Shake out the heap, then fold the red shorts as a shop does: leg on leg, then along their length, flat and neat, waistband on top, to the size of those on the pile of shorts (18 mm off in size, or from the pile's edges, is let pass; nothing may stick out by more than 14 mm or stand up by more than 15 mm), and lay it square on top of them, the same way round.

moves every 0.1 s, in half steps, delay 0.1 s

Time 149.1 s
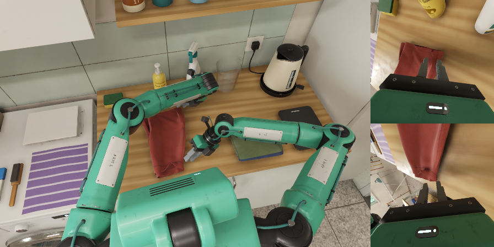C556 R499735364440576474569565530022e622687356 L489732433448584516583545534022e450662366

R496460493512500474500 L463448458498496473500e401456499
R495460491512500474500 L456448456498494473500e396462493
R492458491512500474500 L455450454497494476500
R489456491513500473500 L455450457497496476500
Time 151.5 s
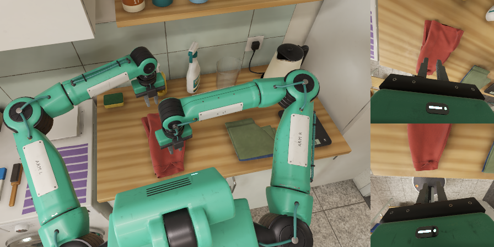C556 R489702357499600500591501540022e580642373 L464696407500600500592500538022e389643352

hold
hold
B498497500
B493490502
B487479504
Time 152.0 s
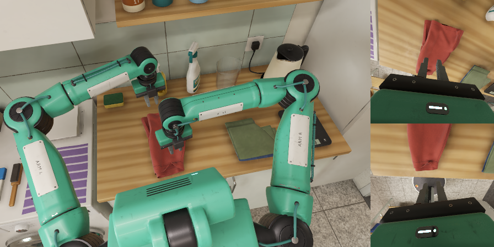C556 R489702357500600500591500540022e580642373 L464696407500600500592500538022e390643352

R508496493500500500500 L508496493 B480467506
B473458507
B469451508
B467447509
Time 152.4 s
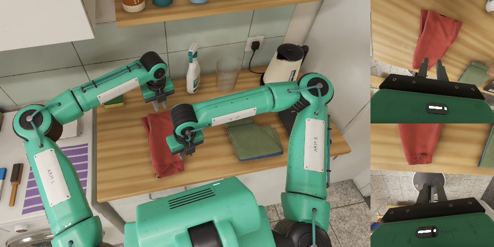C556 R498702352500600500591500542022e592642368 L472696401500600500592500540022e401643343

B466445510
B466446510
B468450509
B472456507
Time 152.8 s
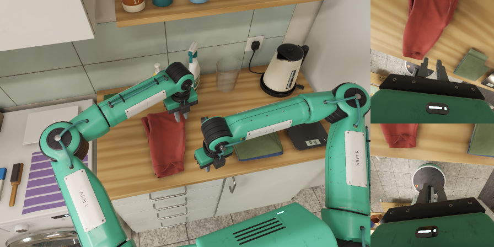C556 R522702339500600500590500544022e612642359 L495696388500600500591500542022e423643329

B478465506
B485475504
B492487502
hold
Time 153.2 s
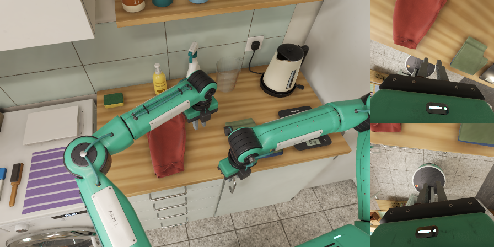C556 R537702331499600500589501546022e626642353 L509696380500600501590500544022e438643320

hold
L497498497
hold
hold
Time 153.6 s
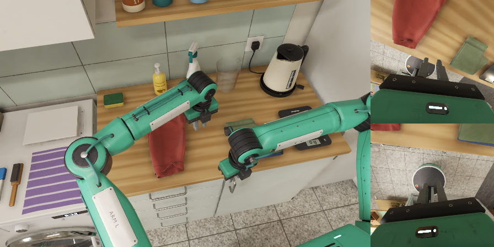C556 R537702331500600499589500546022e627642353 L509697379500600500590500544022e439644319

hold
hold
L499500498500500500520
L499500496500504500500
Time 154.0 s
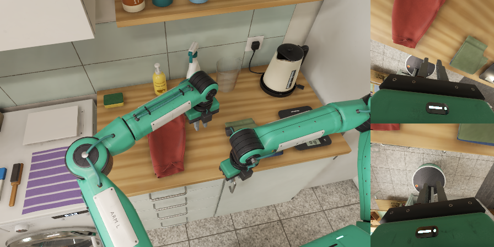C556 R538702331500600500589500546022e627642353 L510696379500600500590500544022e439643319

L498502494500508500500
L493508492501514502500
L488512492501520502500
L484518490501526502500
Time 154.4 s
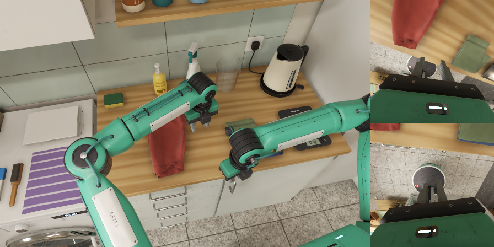C556 R538702331500600500589500546022e627642353 L509697378500600501592500539042e438644319

L480522489501532502500
L478524487501536502500
L478524487501538502500
L480524486501538504500e481514490
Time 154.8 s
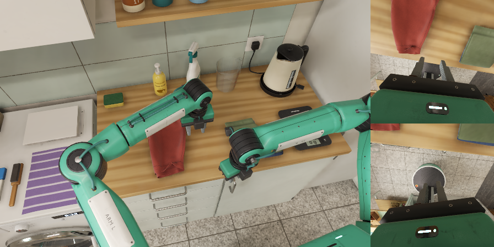C556 R538702331500600500589500546022e627642353 L505702377499600501598501518042e434648317

L478524487501538504500e484510490
L478524487501538504500
L478526484501538502500
L478526484501538502500
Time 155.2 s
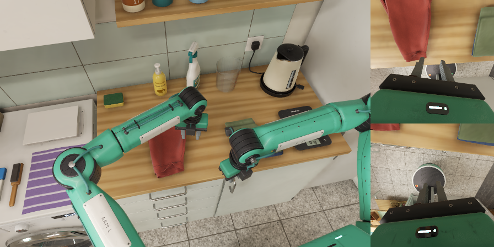C556 R538702331500600500589500546022e627642353 L501708374497600503599503490042e429650315

L478526487501538502500
L478524487501538504500
L478524487501538504500
L478524487500538503500e485510489
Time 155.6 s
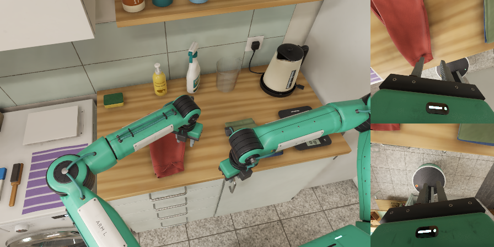C556 R538702331500600500589500546022e627642353 L496713372497600504594504466042e425654312

L480524486501536502500
L480524486501536502500
L478526487503538503500
L478526487501538504500
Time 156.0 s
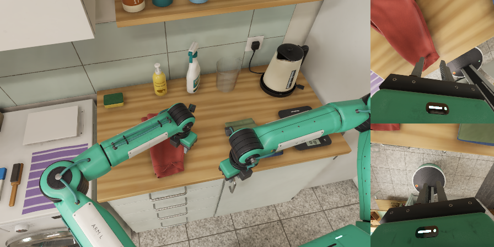C556 R538702331500600500589500546022e627642353 L491719369496600506579507439042e420657309

L481524487500538503500
L481524487501538502500
L478524487501538502500
L478524487503536503500e483512483
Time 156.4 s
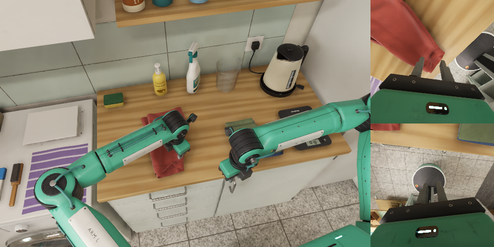C556 R538702331500600500589500546022e627642353 L487724367496600507561508421042e416661305

L481522487503534503500e488506486
L485520489501530502500
L489516491500524503500
L492510494501518502500
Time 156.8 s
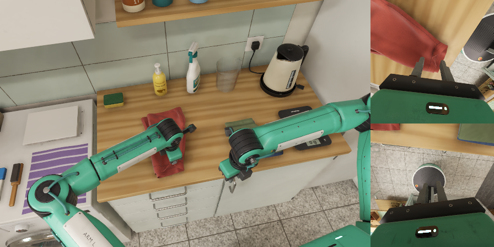C556 R538702331500600500589500546022e627642353 L482730365497599510537510407042e412663301

L496506495500510500500
L499500496500504500500
hold
L502498499
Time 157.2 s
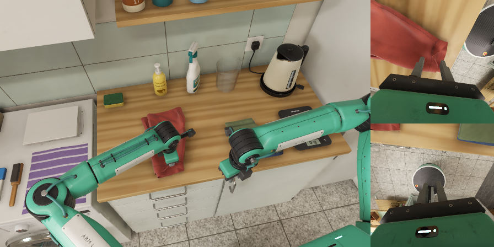C556 R538702331500600500589500546022e627642353 L481732364497599510528510405042e411664300

hold
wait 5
L503506500497500500500
L503516500
L502530499493500498500
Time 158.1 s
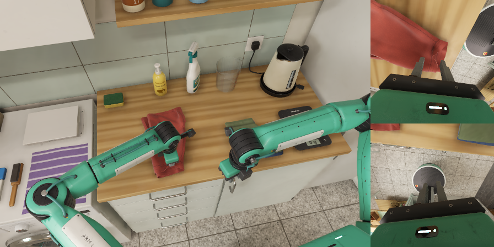C556 R538702331500600500589500546022e627642353 L481732364497600509528510405042e411664300

L500540497489500496500
L502546496489500496500
L505542490492500497500
L509530477497500500500e501512502
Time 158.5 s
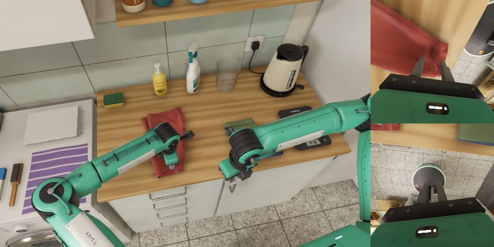C556 R538702331500600500589500546022e627642353 L480739364499600503528503404042e413668302

L510516465504500502500e492500491
L511504467507500502500
L509498477507500502500
L504500486
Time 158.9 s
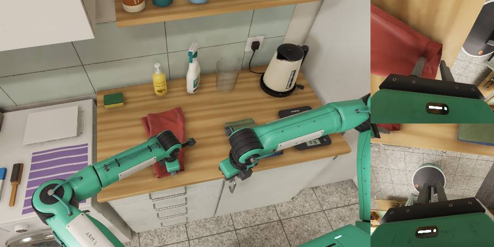C556 R538702331500600500589500546022e627642353 L482745359499600504528504404042e411669301

hold
L502498499
hold
hold
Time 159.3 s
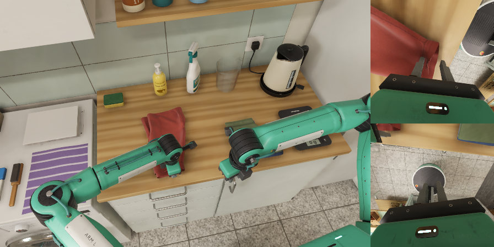C556 R538702331500600500589500546022e627642353 L482745357499600505528505404042e411669300

L502502499
L502506499501500502500
L502506499503500500500
L502506499503500500500
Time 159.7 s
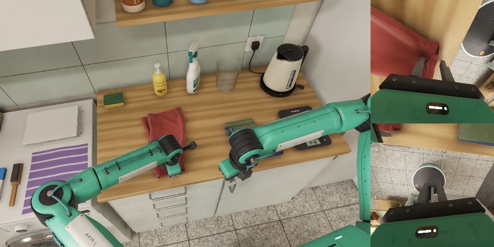C556 R538702331500600500589500546022e627642353 L483746357498600506528506404042e411670300

L502506499504500502500
L502506499
L502506499503500500500
L502506499503500500500
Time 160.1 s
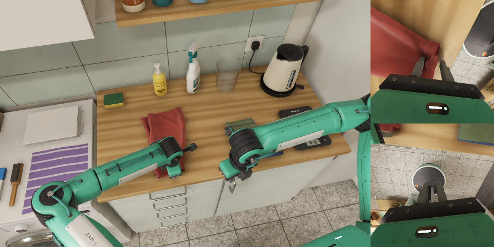C556 R538702331500600500589500546022e627642353 L482747358498600508528508404042e411670300

L502508499504500502500
L502506499
L502504499
L502498499
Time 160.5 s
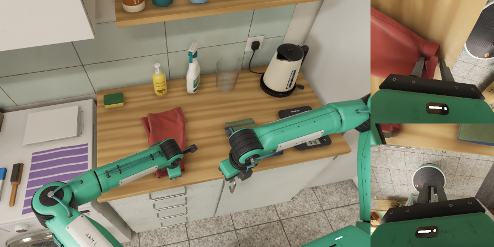C556 R538702331500600500589500546022e627642353 L482749358497599510528511405042e411671300

hold
hold
hold
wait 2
L502500499
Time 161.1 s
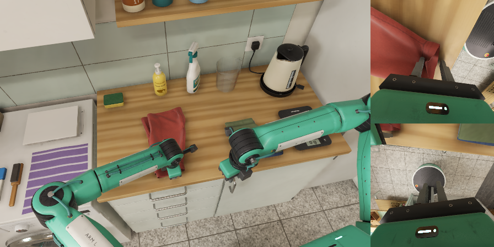C556 R538702331500600500589500546022e627642353 L482748358497599510528510405042e411671300

L502502499503500500500
L502502499506500500500
L502502499507500502500
L502504499505500503500
hold
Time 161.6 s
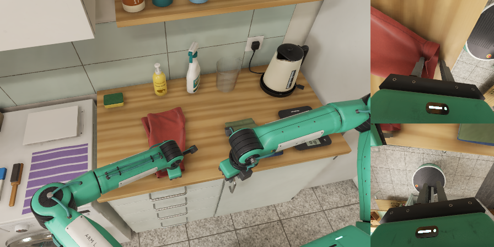C556 R538702331500600500589500546022e627642353 L482749358497599513528513405042e410671299

L502504499
hold
hold
L502504499502500499460
L502504499502500499460
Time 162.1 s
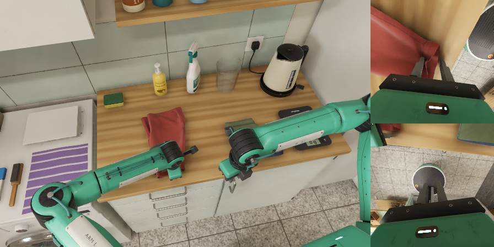C556 R538702331500600500589500546022e627642353 L482748358496599514528514405042e410671300

L502502499501500502467
hold
hold
L500508497
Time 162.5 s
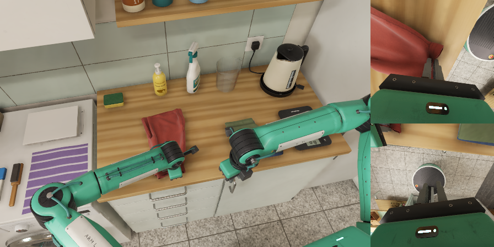C556 R538702331500600500589500546022e627642353 L483747358495599515528516405006e410671300

L499506496
L499504496
hold
hold
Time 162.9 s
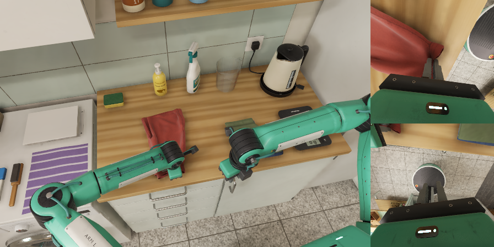C556 R538702331500600500589500546022e627642353 L483747358496599515528516405005e410671299

hold
L502504496
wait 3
L500500494500500500500
L501496492503500500500
L504488489504500502500
